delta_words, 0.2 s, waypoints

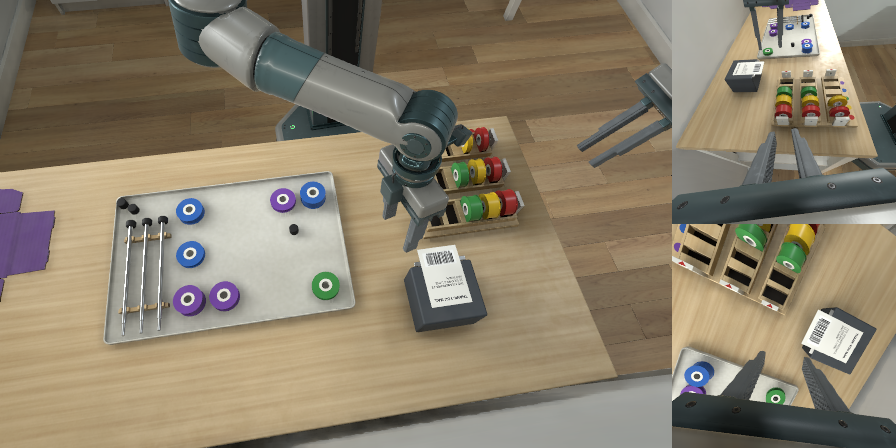R 129 664 308, 3 99 -10, 42 -11 -90, 66. L 499 620 450, -63 74 -22, -32 0 95, 28. Base. Camera 786, 2 90 43, 100 -2 0

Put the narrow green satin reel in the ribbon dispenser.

R left 53 down 8 near 29 tipnear 7 ccw 4 tipleft 15 L right 0 B500500500
